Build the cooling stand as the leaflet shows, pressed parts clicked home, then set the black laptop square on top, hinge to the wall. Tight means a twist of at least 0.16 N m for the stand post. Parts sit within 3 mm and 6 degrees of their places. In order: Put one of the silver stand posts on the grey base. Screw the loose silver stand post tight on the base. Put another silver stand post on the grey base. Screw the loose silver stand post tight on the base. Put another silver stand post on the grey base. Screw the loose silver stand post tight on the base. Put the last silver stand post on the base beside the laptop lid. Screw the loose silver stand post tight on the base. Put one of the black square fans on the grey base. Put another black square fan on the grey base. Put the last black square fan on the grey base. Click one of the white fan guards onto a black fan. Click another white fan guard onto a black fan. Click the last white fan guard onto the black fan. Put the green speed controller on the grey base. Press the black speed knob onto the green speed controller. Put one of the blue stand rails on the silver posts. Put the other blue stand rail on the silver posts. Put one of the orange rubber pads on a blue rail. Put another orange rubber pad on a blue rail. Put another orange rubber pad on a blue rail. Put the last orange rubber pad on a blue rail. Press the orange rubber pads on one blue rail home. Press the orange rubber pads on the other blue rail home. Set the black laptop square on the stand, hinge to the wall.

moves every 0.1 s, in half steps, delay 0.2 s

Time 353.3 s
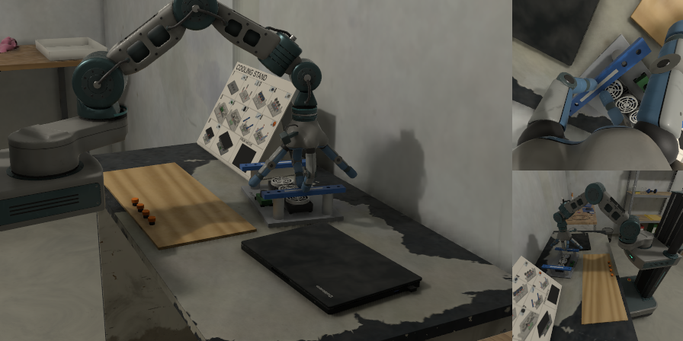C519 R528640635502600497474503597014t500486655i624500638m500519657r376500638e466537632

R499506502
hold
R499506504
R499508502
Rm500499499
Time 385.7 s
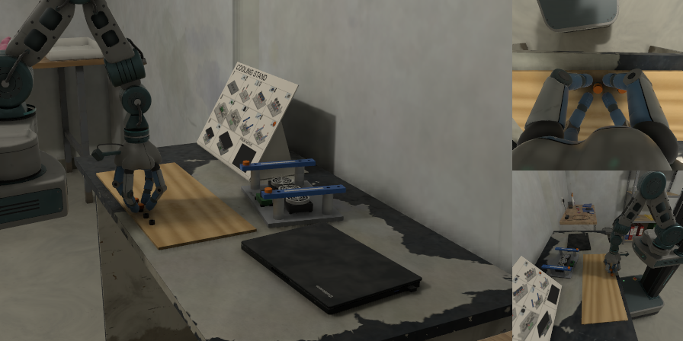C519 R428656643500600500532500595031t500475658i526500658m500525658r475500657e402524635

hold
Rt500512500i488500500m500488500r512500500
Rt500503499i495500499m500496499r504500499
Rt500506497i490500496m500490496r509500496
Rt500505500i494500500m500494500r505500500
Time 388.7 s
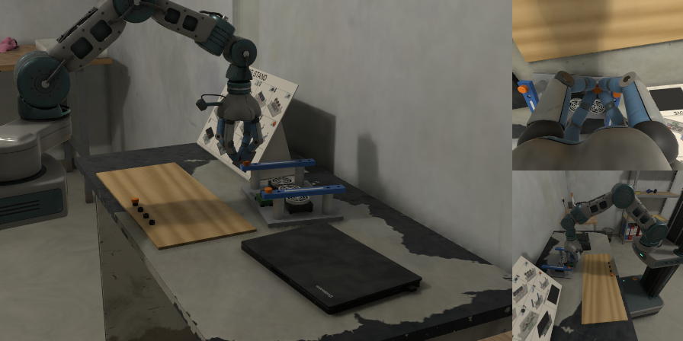C519 R495631670499600499546501589013t500483655i515500655m500515655r483500656e437540645

R560496524
R536498514
R517500507
R506500502501502498500
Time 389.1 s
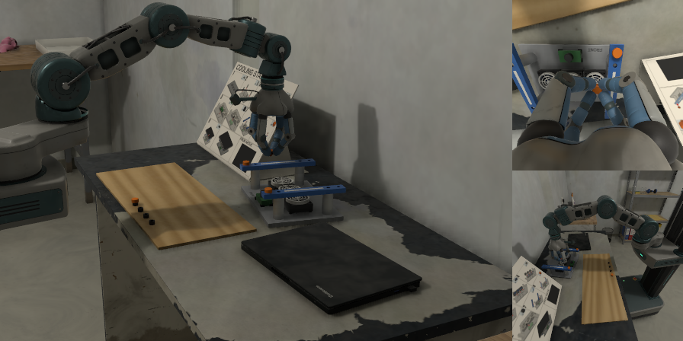C519 R511630676499600499549501587013t500483655i515500655m500515655r483500656e449551645

hold
hold
Rt500505498r512500494
B504500500
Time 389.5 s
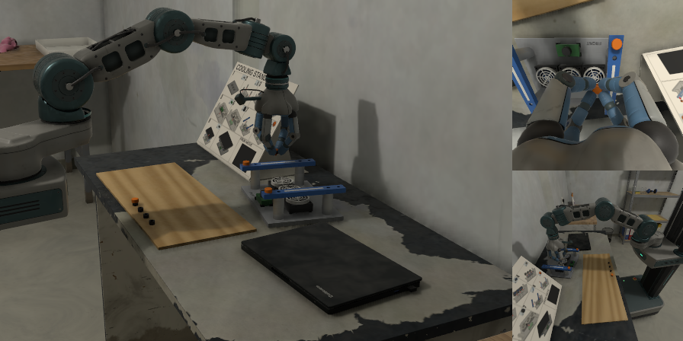C519 R512630677500600500550500586013t500483655i515500655m500515655r483500656e449551645

B517500500
B532500500
B544500500
B548500500
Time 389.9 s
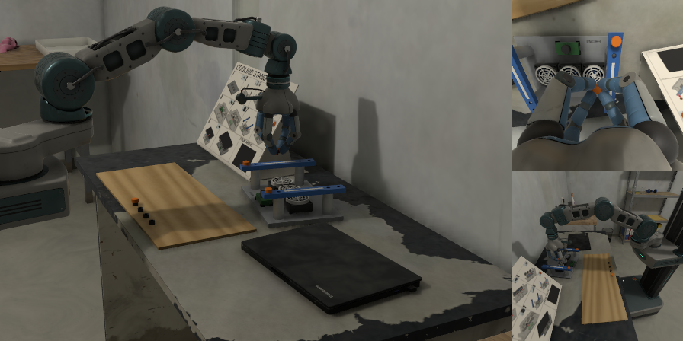C519 R516630679500600500550500587013t500483655i515500656m500515655r484500656e455551649

B544500500
B534500500
B518500500
hold
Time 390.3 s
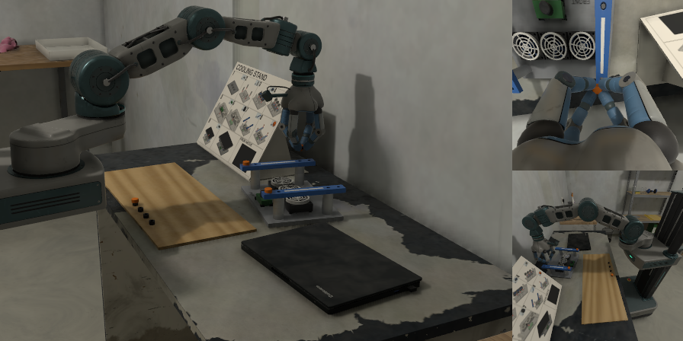C519 R533631690500600500550500587013t500483655i515500656m500515655r484500656e471551659

hold
hold
Ri490499495m500491496r512499494
hold
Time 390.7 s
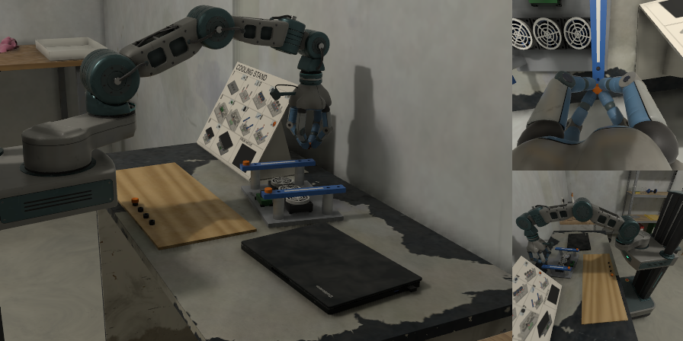C519 R535630691500600500550500587013t500483655i515500656m500515655r484500656e472551660

hold
hold
R502506501
R502512501
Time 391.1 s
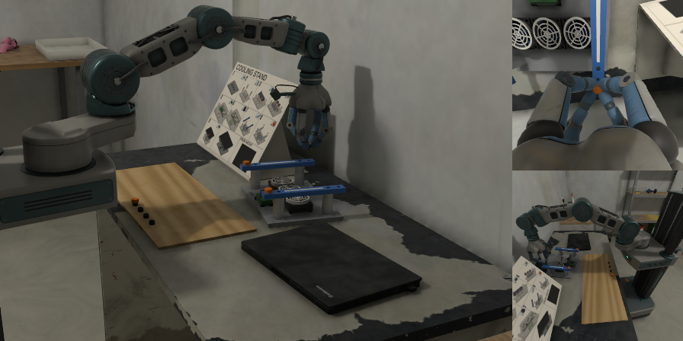C519 R535630691500600500550500587013t500483655i516500656m500515656r484500656e472551660

R501514503
R501512503
R502508501
hold
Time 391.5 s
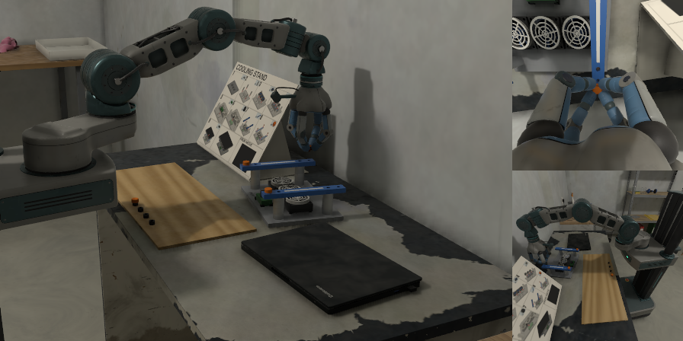C519 R535632692500600500550500587013t500483655i516500656m500515656r484500656e472552660

hold
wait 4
R499502502
R499506502502498501500
R500510500
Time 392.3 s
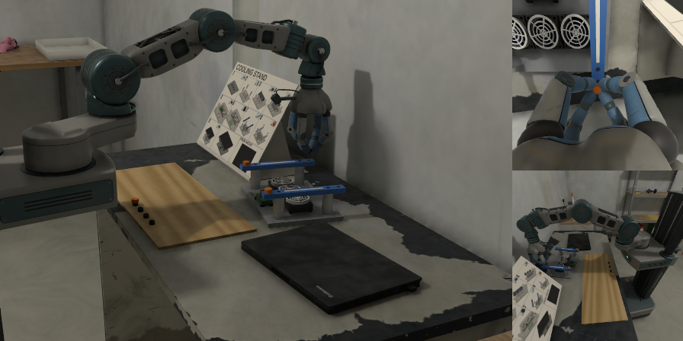C519 R535633692500600500550500586013t500483655i516500656m500515656r484500656e472553660

R501512498i490499495r512499493
R500512500
R499512502
R500512500
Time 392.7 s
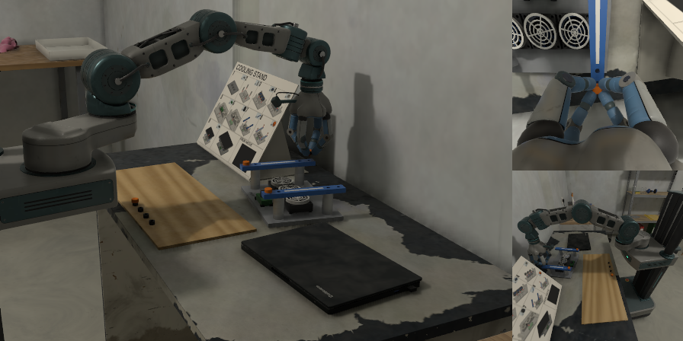C519 R535636692500600500549500587013t500483655i516500656m500515656r484500655e473554660

R500512500
R500512500
R500512500
R500512500i490499495r512499494
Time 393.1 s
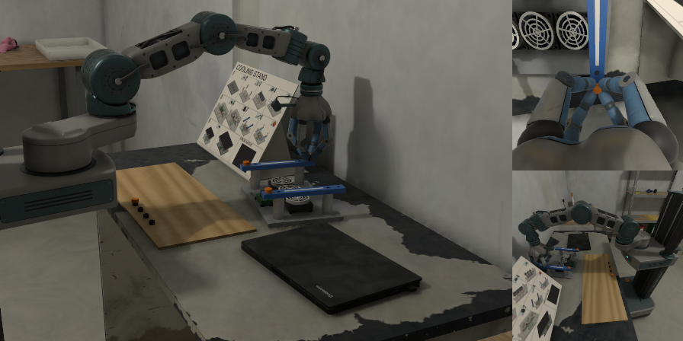C519 R535638692500600500549500587013t500483655i516500656m500515656r484500655e473555660

R500512500i490499495r512499494
R500500500i490499495r512499494
Ri490499495r512499494
Ri490499495r512499494
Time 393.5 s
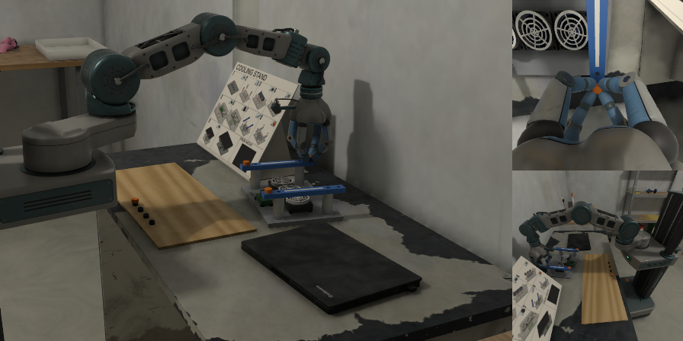C519 R535639692500600501549500587013t500483655i516500656m500515656r484500655e473555660

Ri490499495r512499493
Ri490499495r512499493
Ri490499495r512499493
Rt500504498i492499496m500493496r510499495
Rt500502500i497500499m500497499r504500499
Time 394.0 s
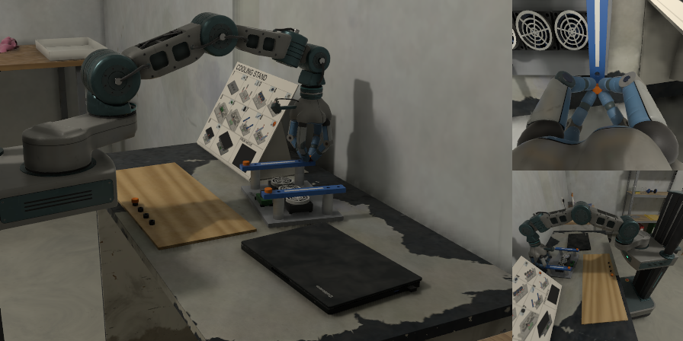C519 R535639692500600500549500587013t500483655i516500656m500515656r484500655e473555660

Rt500499500i501500500m500501500r499500500
Rt500497500i503500500m500503500r497500500
Rt500496500i504500500m500504500r496500500
Rt500497500
